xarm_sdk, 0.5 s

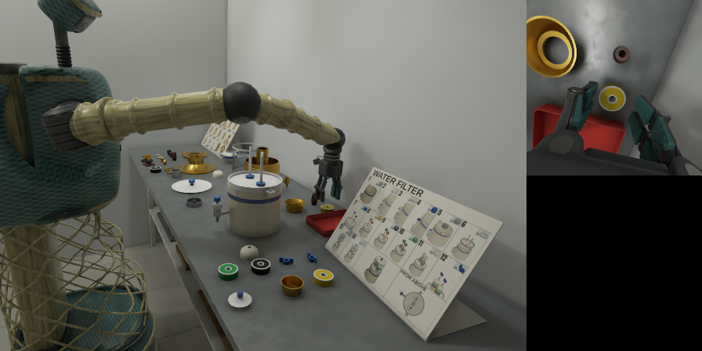R 955 -306 70, 0 0 -100, 100 4 0, 63. Base. Camera 204 -1388 557, 38 87 -31, 92 -38 4
arm.set_servo_cartesian([954.8, -306.2, 69.6, 180.0, -0.2, 92.4])
arm.set_gripper_position(479)
base.move(0.0, 0.0, 0.0)

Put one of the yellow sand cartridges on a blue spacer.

arm.set_servo_cartesian([953.9, -315.3, 27.2, 180.0, -0.3, 92.4])
